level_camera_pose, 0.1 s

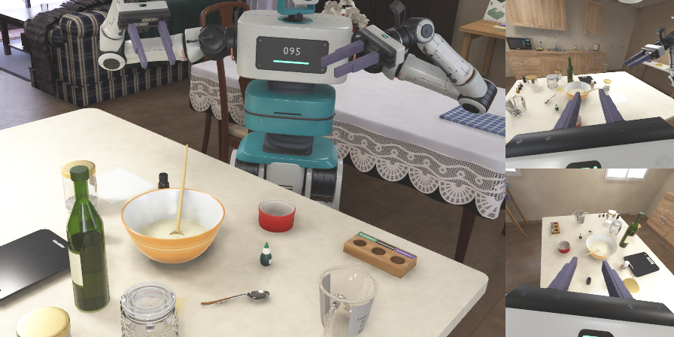R -219 403 1428, 36 62 -70, -90 2 -44, 60. L 206 390 1381, -86 27 -42, -48 -22 85, 44. Base. Camera 749, 2 44 90, 100 -4 0
R445601607536562430410502456060 L552597595414527458452478585044 B500500500

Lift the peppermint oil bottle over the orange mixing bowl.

R438603606521568430404501471060 L541600594415530458451480585044
